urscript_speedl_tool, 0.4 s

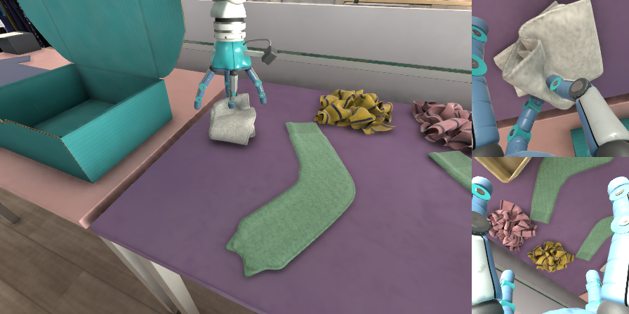R 469 -83 159, 0 100 0, -93 0 37, 126, tips 0 -73 123, 72 0 123, 0 72 123, -72 0 123. L -11 220 430, 1 99 -10, 19 -10 -98, 1, tips 0 3 123, 76 0 122, 0 -11 123, -75 0 122. Base. Head 22 42. Camera 1091, 0 67 74, 100 0 0

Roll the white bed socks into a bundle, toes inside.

speedl(in_tool([0.000, 0.000, 0.000, 0.00, 0.00, 0.00]), a=5) # right
rq_move(0) # right
set_thumb([0.000, 0.000, 0.000]) # right
set_index([0.000, 0.000, 0.000]) # right
set_middle([0.000, 0.000, 0.000]) # right
set_ring([0.000, 0.000, 0.000]) # right
speedl(in_tool([0.008, -0.040, 0.053, -0.04, 0.01, -0.20]), a=5) # left
rq_move(255) # left
set_thumb([0.000, 0.000, 0.000]) # left
set_index([0.000, 0.000, 0.000]) # left
set_middle([0.000, 0.000, 0.000]) # left
set_ring([0.000, 0.000, 0.000]) # left
set_base([0.000, 0.000, 0.000])
set_head([0.00, 0.00])
